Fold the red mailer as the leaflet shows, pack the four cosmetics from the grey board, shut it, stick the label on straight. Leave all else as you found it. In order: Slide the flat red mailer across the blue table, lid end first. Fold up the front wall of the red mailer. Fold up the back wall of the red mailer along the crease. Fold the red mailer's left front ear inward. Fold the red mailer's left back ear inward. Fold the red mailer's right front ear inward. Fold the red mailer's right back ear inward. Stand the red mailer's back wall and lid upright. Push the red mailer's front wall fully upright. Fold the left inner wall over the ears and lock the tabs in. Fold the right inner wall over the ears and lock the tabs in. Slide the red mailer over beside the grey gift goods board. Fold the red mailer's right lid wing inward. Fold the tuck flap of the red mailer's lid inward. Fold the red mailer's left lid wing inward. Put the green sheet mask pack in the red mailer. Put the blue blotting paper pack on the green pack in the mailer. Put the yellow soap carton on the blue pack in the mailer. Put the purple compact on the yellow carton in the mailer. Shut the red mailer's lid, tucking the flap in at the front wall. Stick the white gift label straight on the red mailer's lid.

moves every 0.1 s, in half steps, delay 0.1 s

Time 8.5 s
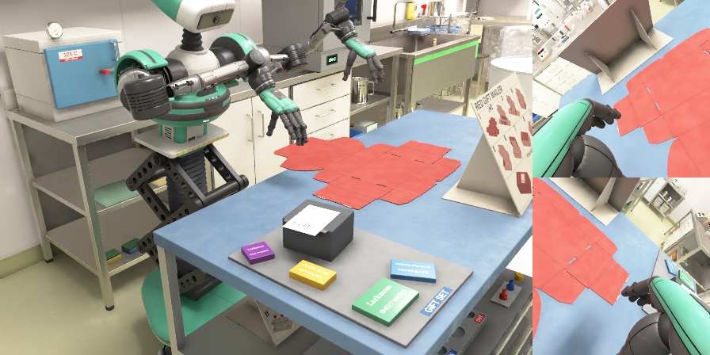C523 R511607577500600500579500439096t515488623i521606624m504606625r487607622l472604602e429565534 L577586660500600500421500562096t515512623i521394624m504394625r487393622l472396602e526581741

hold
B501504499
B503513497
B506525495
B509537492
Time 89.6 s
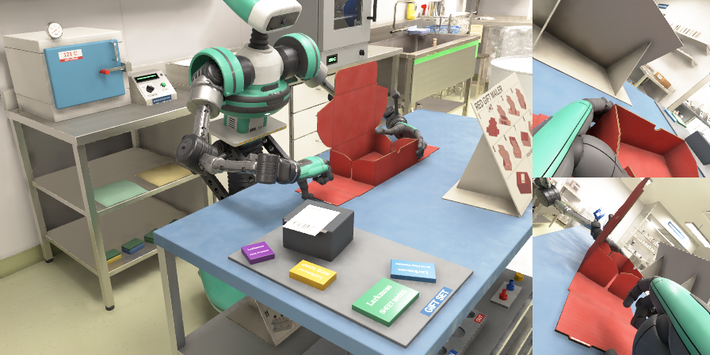C523 R533635553541585533567448553039t515510615i515584616m507543574r490540566l478539560e447620583 L599627613438519424422499563096t543522614i522383618m503387622r488386617l472393601e581628744

R506504505500500500500
hold
R503502499
hold
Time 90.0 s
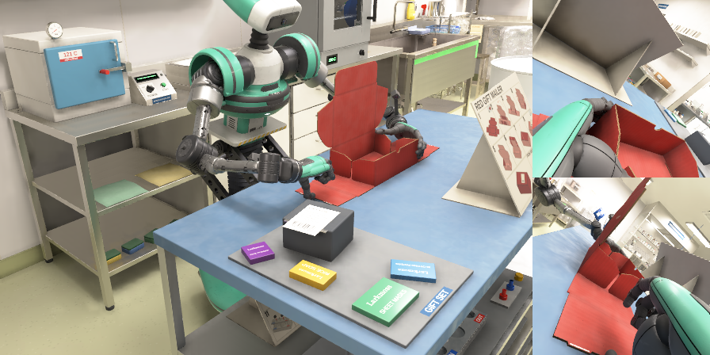C523 R534635554541585533567448553040t515509616i515584616m507543574r490540566l478539560e447621583 L599627613438519424422499563096t543522614i522383618m503387622r488386617l472393601e581628744

hold
R506504501
R507504503
R508504506
R510506507
Rt501503499
hold
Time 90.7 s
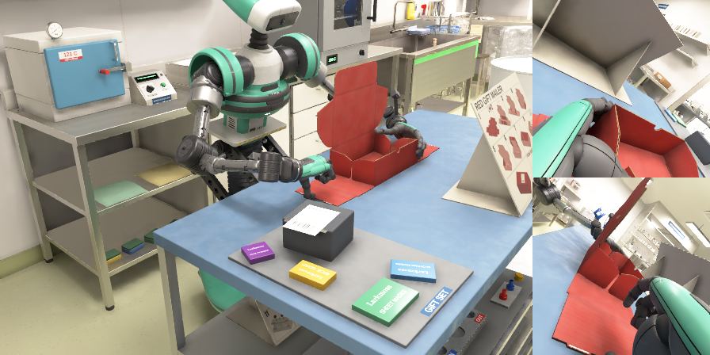C523 R535635554541586532567448553041t515507616i515584616m507543574r490540566l478539560e447621583 L599627613438519424422499563096t543523614i521383618m503387622r488386617l472393601e581628744

hold
R510494507503500497500t501504499
R514484509
R516476512504500495500t501506499
R519472516505500494500
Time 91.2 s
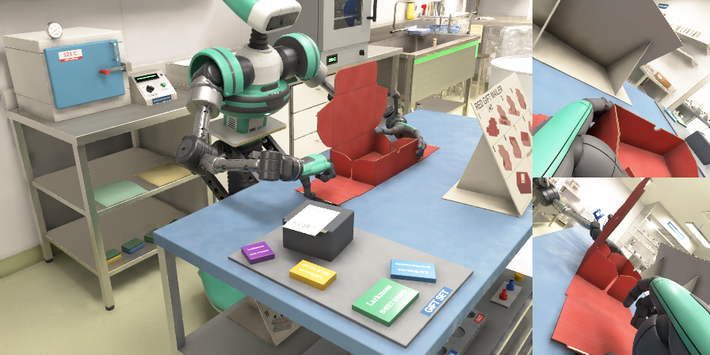C523 R535634554541585532567448552042t515506616i515584616m507543574r490540566l478539560e447621583 L599627613438519424422499563096t543523614i521383618m503387622r488386617l472393601e581628744

R523470522506498492500t501508499
R528472526508498493500t501509498
R533476529509500491500
R536482532509500491500t502509498
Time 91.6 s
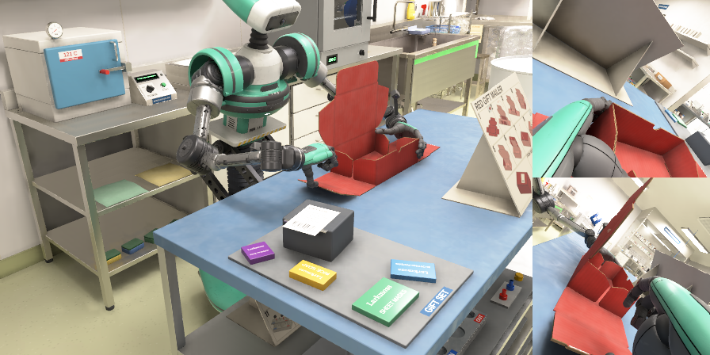C523 R537626557544583534565444551042t514506616i515584616m507543574r490540566l478539560e448620583 L599627613439519423422499562096t543524614i521381617m503387622r488386617l472393601e580627744

R538494533509498491500t502508499 Lm501500500r500499500
R537506530510498493500
R531526523510500493500t502498503
R523550517510500493500t501492504
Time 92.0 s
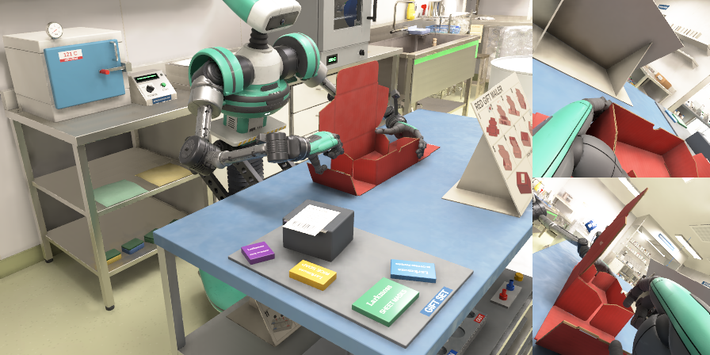C523 R543620563548580537562440550028t515521611i515584616m507543574r490540566l478539560e450622584 L599627613439518423422499562096t543523614i521381617m504387622r488384617l472393600e580627744

R517570510507498494500t500485505
R514564504t500484503
R511516505t499490502
R515488511t499495501r500500503
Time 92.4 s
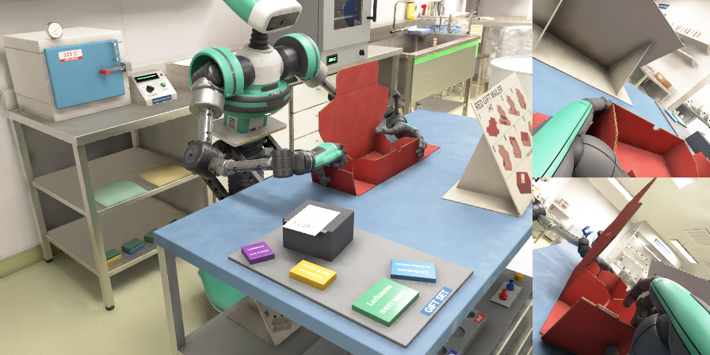C523 R546628565551576540559435548037t516511615i515584616m507543574r490541563l478539560e451626587 L599627613438519423422499562096t543523614i521381617m504387622r488384617l472393601e581627744

R522466519503500503500t499500500r500499504
R527448522500500504500e506484487
R533444529494498508500t500504499
R540446536490494511500t500506499
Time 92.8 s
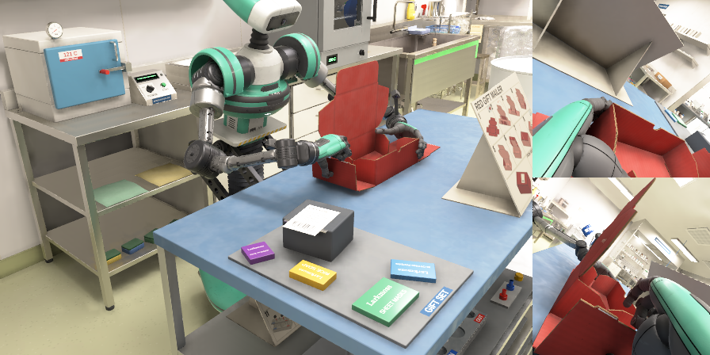C523 R549622569550577539561437548044t515505616i515584616m507543574r490540567l478539560e452625586 L599627613438519423422499563096t543523614i521381617m504387622r488384617l472393601e581627744

R546452543489492515500t500506499
R543458540488494516500t500507499r500500499
R508468502491500514500m500499498
R467474458497508507500t501507499 L488524492
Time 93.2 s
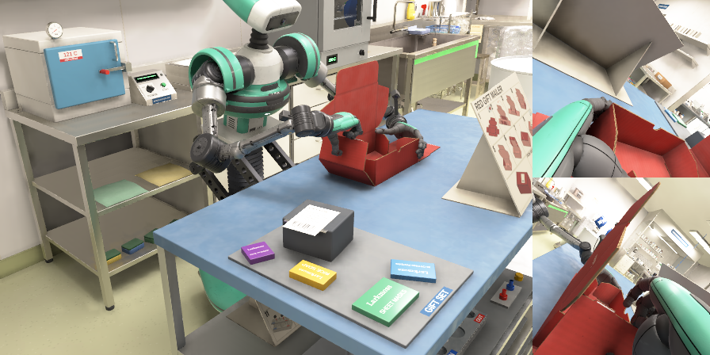C523 R556611577539586533565448556042t515507616i515584616m506544576r490540567l478539560e459618581 L599627613438519423422499562096t543523614i521381617m504387622r488384617l472393601e580627744

R434484423497508505500t500503499
R420498410497504505500
R414510405497504505500t500498500
R413520402496508505500t500497501
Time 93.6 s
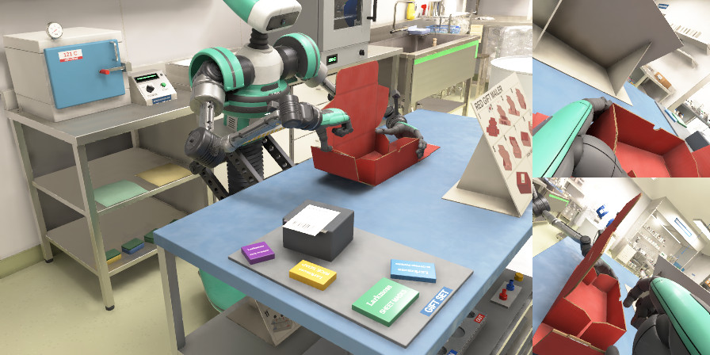C523 R546608566536588529569453555036t515513615i515584616m506543574r490540566l478539560e454613578 L599627613438519424422499563096t543523614i521381617m504387622r488384617l472393601e581627744

R416534401495514506500t500497501e452480495
R423544409497520507500e454484499
R453532441497514505500t500499500e473492501
Re491496500
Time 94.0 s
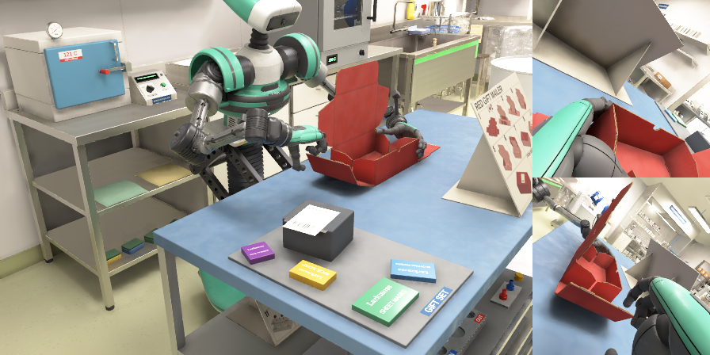C523 R526614544536591523576458549039t515510615i515584616m506543574r490540566l478539560e444610577 L599627613438519424422499563096t543524614i521381617m504387622r488384617l472393601e581627744

hold
hold
hold
Rt500498502i500503503m500500504r500500501
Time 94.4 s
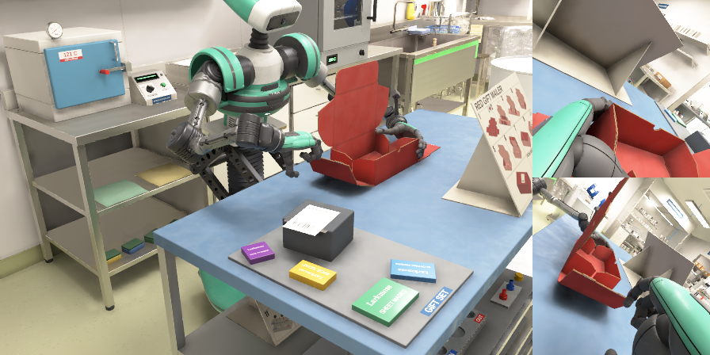C523 R524615541535591521578459548039t515509615i515584616m506543574r490540566l478539560e443609577 L599627613438519424422499563096t543524614i521381617m504387622r488384617l472393601e580627744

Rt502492506i501509507m499501518r500498510l500500502
Rt501486508i504516508m498520541r498508536l501499522
Rt499482506i505517505m498550546r497540554l498520545
Rt498486502i505511501m499560532r495567544l492554543
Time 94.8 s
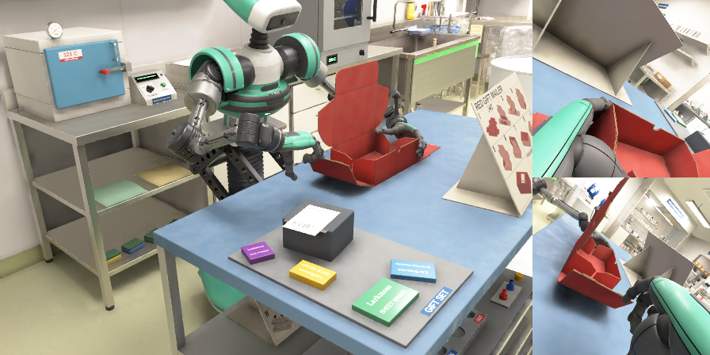C523 R524615541535591521578459548060t516499622i517598624m505550604r490540589l479536572e443609577 L599627613438519424422499563096t543524614i521381617m504387622r488384617l472393601e580627744

Rt501493500m500546511l492561523
Rt500497500i501501500r501533501l495542502
Ri500501500r502511498l500519494
Rt499499500l501507497
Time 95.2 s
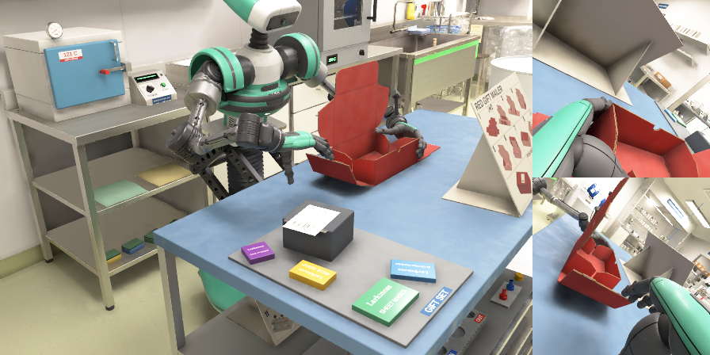C523 R524615541535591521578459548096t516489623i521606624m504605625r486604622l471597606e443609577 L599627613438519424422499563096t543524614i521381617m504387622r488384617l472393601e580627744

Rl501505498
Rl500503499
Rl500502499
R495510506503500499500t500502501i500498501m500499501r500498500l500501500
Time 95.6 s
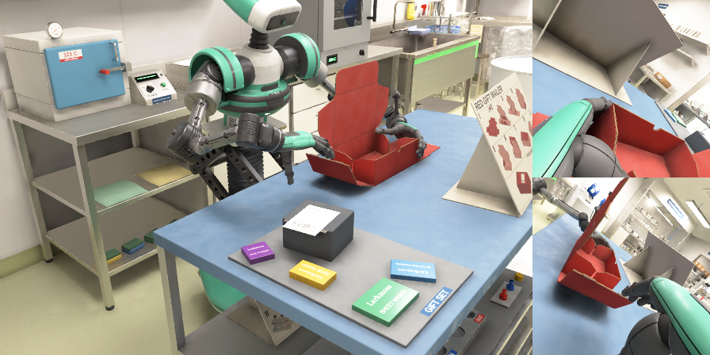C523 R524615541535591521578459548096t515488623i521606624m504606625r488607622l472603603e443609577 L599627613438519424422499563096t543524614i521381617m504387622r488384617l472393601e580627744

R478530527505500494500
R468548545506500492500t500501500i501500500m500499500r500497500l500499501
R474552547503498493500t500506502i500497501m500496500
R490548540503496495500t500502501i500498501m500498500
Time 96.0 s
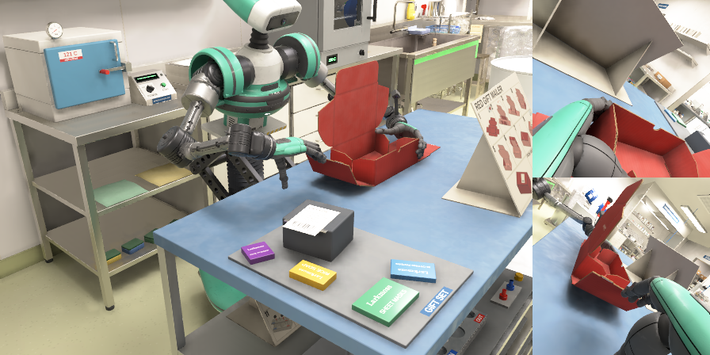C523 R520620547538589524576455547096t515489623i521604625m504605626r488604622l472603603e435614581 L599627613438519424422499563096t543524614i521381617m504387622r488384617l472393601e580627744

R513546530503494499500i500498501
R529538527502492501500
R541518530504490495500
R543502531510490489500t500502500i500498500m500497500r500497500l500499501
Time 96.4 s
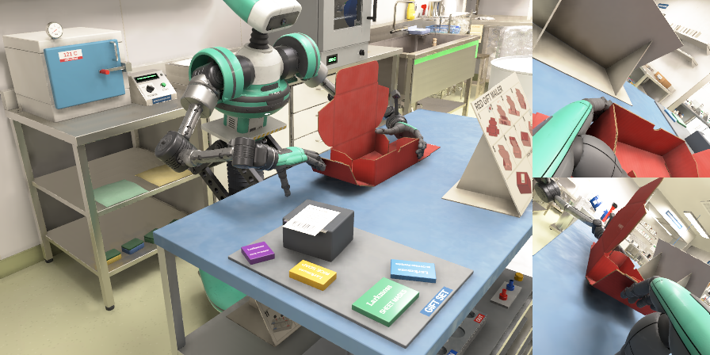C523 R522630556540588527572452550096t515491624i521602625m504603626r488603622l472601604e432619586 L599627613438519424422499563096t543524614i521381617m504387622r488384617l472393601e580628744

R537496524511492485500t500506502m500499500
R531496519512494484500t500515503i499494502m500497500
R527494517512494484500t500501500i500499500m500499500
R532492521513492486500t500500499i500498500m500496500r500497500l500499501
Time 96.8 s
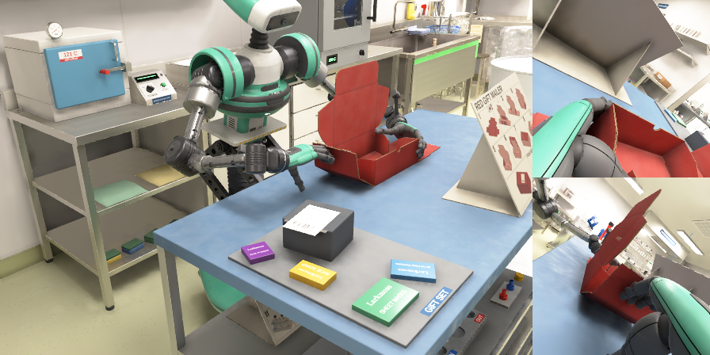C523 R529628562547580536563440549084t515500626i521598626m504600626r488601622l472600605e438623587 L599627613438519424422499563096t543524614i521381617m504387622r488384617l472393601e580627744

R545486532512490488500t500498500m500499500l500498501
R556482541510488489500t500511501i500495501m500497500r500495500l500496502e537510502
R559482545506488492500t501524501i500488501m500494500
R557488544504488495500t501523500r500496500l500498501
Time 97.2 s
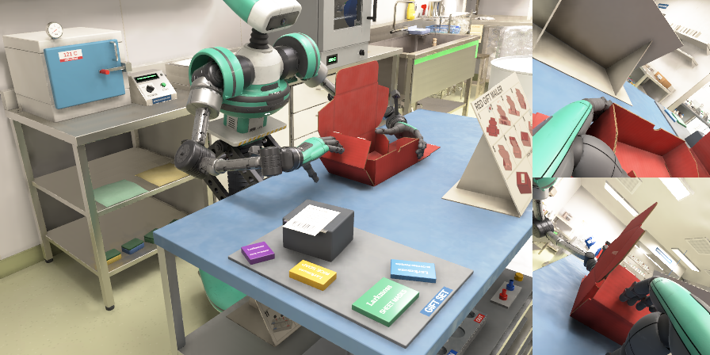C523 R539624570551573546554431549078t515503626i521595627m504598626r488597622l473596606e445626588 L599627613438519424422499563096t543524614i521381617m504387622r488384617l472393601e580627744

R553494542503492497500t501522498i500488500m500493500l500498501
R546496539502496501500t500510498m500494500r500495500l500496502
R537498530499498502500t499486498i500499498m500494499r500492500l500493502
R530500525496500505500t499482499i501501498m500495500l500493502
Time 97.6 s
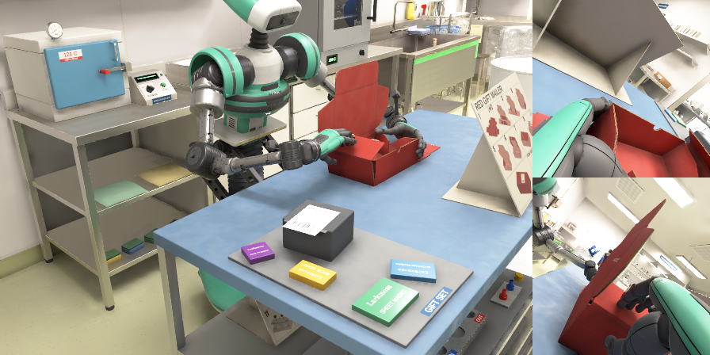C523 R549622580549571550550429550044t516527625i520582627m504589626r488592622l472593608e452628589 L599627613438519424422499563096t543524614i521381617m504387622r488384617l472393601e580627744

R527504523491500509500t499483500i501504498m500498500l500497501
R526508521488500516500t500496500i501500499m500497500r500496500l500497500
R523512517490500526500m499497501
R517516515494498532500t500499500i500499501m500500501r500496500l500496500
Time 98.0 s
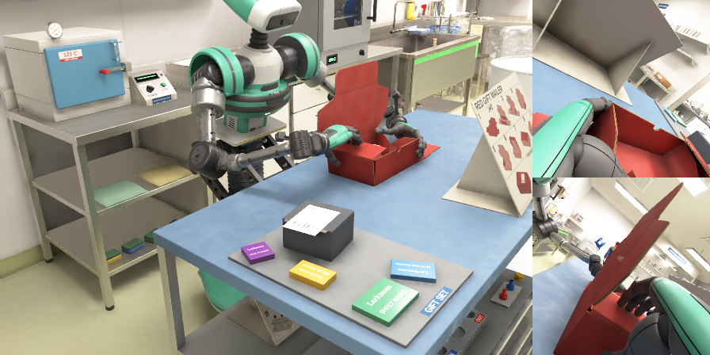C523 R553622585543578546555437555061t515509625i522584625m504586625r488585622l473587609e455627588 L599627613438519424422499563096t543524614i521381617m504387622r488384617l472393601e580627744

R513518510495498535500t500505500i499496501m500499500r500495500l500495500
R511520505495498535500t500506500l500496500
R510520502494496532500i499496500r500499500l500499500
R508522502492494532500t500506499i500496500m500497500r500499500l500501500
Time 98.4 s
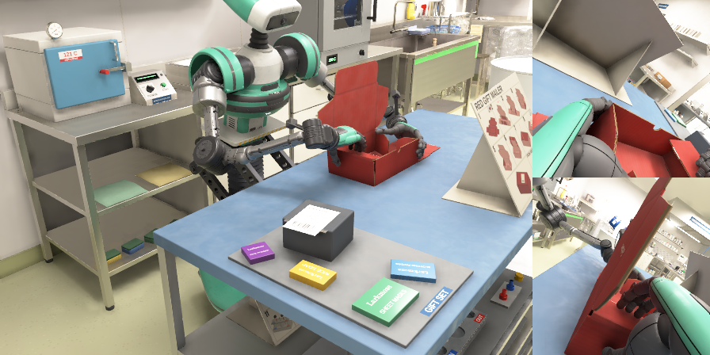C523 R555626587521588543568455558054t515514625i521581625m504584625r488582622l473581609e460622584 L599627613438519424422499563096t543523614i521381617m504387622r488384617l472393601e580627744

R505524498493494530500t500505499i500496500m500496500l500496500
R503522495494494528500t500505499i500495500m500495500l500494500
R501524494494494528500t500504500m500495500r500499500l500494500
R501528494494494528500r499499500l500499500
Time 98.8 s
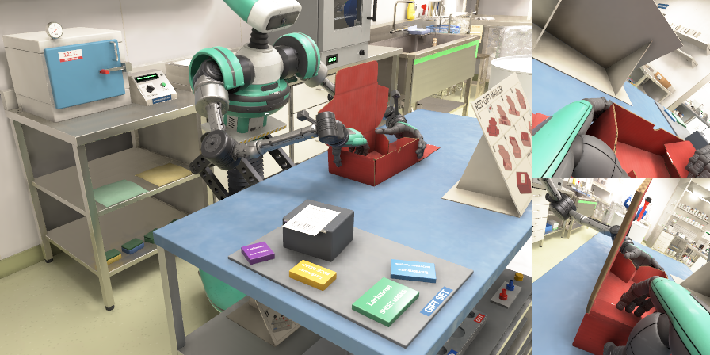C523 R555628587502592538572472563048t515518624i521579626m504584625r488584621l472578609e466617582 L599627613438519424422499563096t543523614i521381617m504387622r488384617l472393601e580627744

R501534494496492529500r499499500
R498538495495494531500
R496540494494494528500r499499501
R494544493493494525500
